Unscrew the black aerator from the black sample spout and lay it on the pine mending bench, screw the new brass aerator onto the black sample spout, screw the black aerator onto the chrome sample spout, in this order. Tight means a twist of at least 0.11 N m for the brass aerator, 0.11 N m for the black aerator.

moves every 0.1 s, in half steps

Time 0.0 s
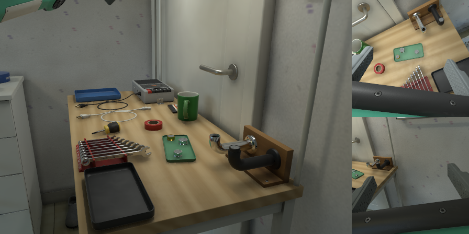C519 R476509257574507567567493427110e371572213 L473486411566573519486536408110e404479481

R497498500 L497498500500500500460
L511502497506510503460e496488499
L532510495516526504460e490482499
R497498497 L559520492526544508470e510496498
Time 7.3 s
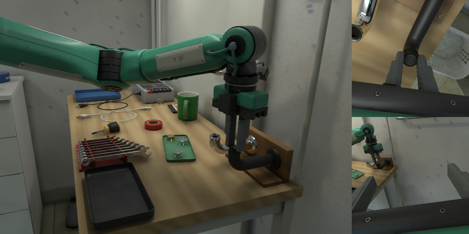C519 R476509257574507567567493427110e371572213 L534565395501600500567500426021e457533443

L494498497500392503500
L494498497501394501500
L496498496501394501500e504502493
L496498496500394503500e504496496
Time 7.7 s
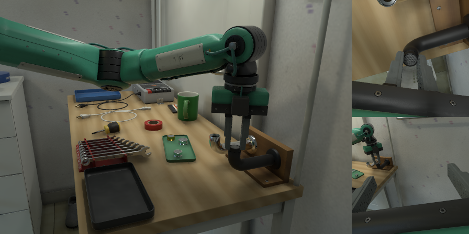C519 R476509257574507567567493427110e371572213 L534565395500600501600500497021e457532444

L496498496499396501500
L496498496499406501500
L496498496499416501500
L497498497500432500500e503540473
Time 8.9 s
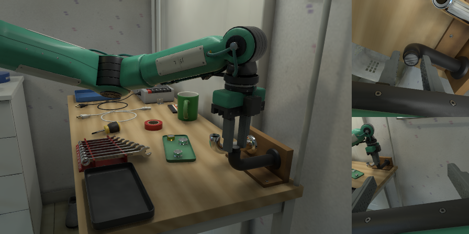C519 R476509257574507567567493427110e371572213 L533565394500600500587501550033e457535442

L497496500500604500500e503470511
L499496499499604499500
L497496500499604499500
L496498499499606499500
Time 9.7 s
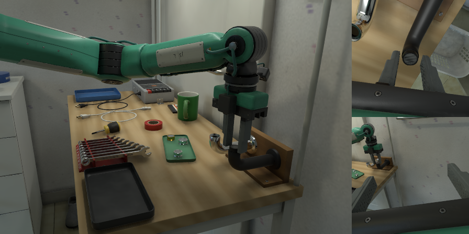C519 R476509257574507567567493427110e371571213 L533565394500600500550500413033e458528445

L497498500499604499500
L497498497499604499500
L497498497499606499500
L497498500499606499500
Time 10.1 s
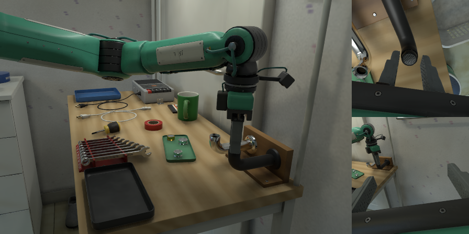C519 R476509257574507567567493427110e371571213 L533566394500600500474500403033e458525446

L497496500499604499500
L499496499499604499500
L499498499500604500500
L497498500500604500500
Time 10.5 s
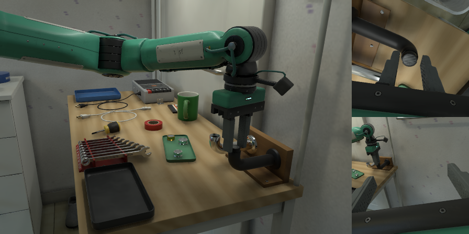C519 R476509257574507567567493427110e371571213 L534565394500600500419500442033e458524447

L496496499499606499500
L497496500499606499500
L499498499500604500500
L499498499500604500500
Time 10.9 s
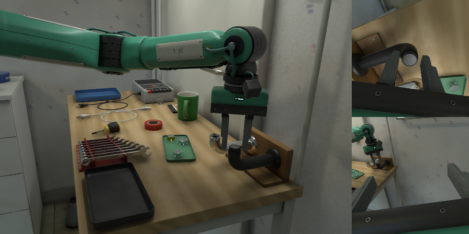C519 R476509257574507567567493427110e371571213 L533566395500600500403500526033e458522447

L497496497499606499500
L496496499499604499500
L497498500500604500500
L497498500500604500500
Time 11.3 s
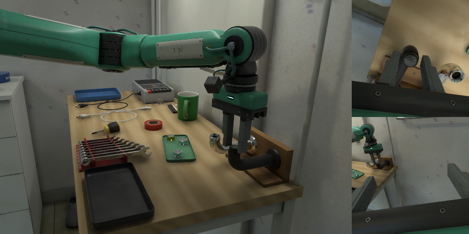C519 R476509257574507567567493427110e371571213 L533565394500600500450500587033e458521448

L499498499500606500500
L497496500500606500500
L497496500499598499500
L496498499499568499500
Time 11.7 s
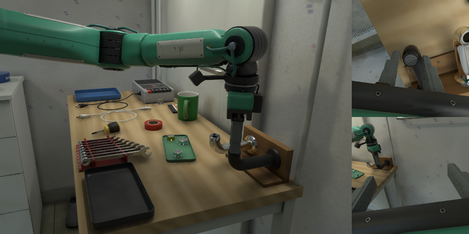C519 R476509257574507567567493427110e371571213 L533565394500600500525500597033e458519448

L497498497500538500467
L499498499500518500500
L499498499500508500500
hold
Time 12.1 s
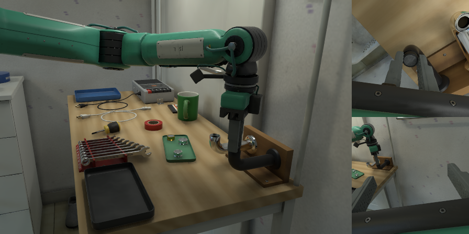C519 R476509257574507567568493427110e371571213 L533566395500600500543500590022e458519448

L497498497
hold
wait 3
L497498497500456500500
L497498497500414500500
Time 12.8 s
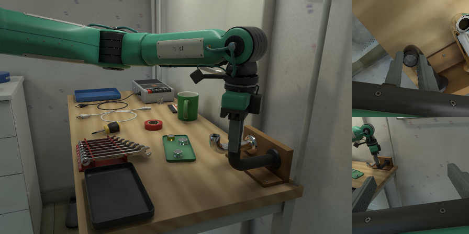C519 R476509257574507567567493427110e371571213 L533566395500600500539500592022e458519448

L497498497500398500500
L497498497500396500500
L497498497501396501500
L497496497501394501500
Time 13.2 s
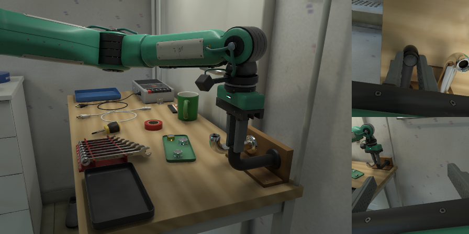C519 R476509257574507567567493427110e371571213 L533566394500600500456500590022e458521448

L497496497500394500500
L497496497500396500500
L497496497501396501500
L496496499501396501500
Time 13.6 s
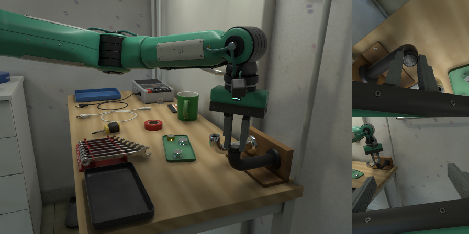C519 R476509257574507567567493427110e371571213 L534566394500600500409500541022e458522448

L496496499501396501500
L496496499501396501500
L496496499500396500500
L496496499500396500500
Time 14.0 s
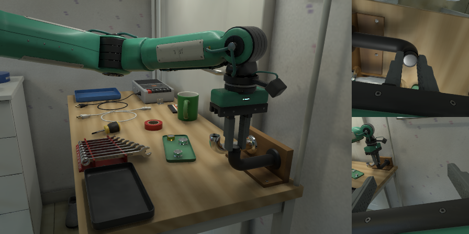C519 R476509257574507567567493427110e371571213 L534566394500600500406500466022e458523447

L496496499501396501500
L496496499501396501500
L496496499500396500500
L496496499500396500500
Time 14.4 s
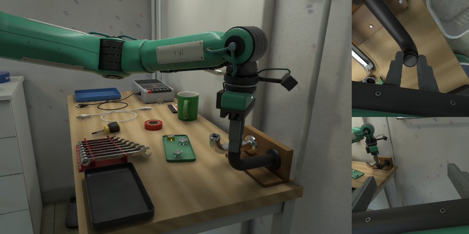C519 R476509257574507567568493427110e371571213 L534565394501600500467500406022e458525447

L494496497500396503500
L494496497500396503500
L494496497500396500500
L494496497500396500500
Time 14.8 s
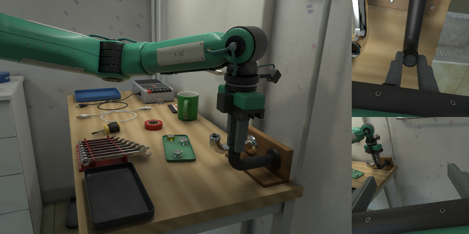C519 R476509257574507567567493427110e371571213 L534565395501600500543500410022e457527446

L494496497501396501500
L494496497500394503500
L494496497499394501500
L494496497500396503500e505518486
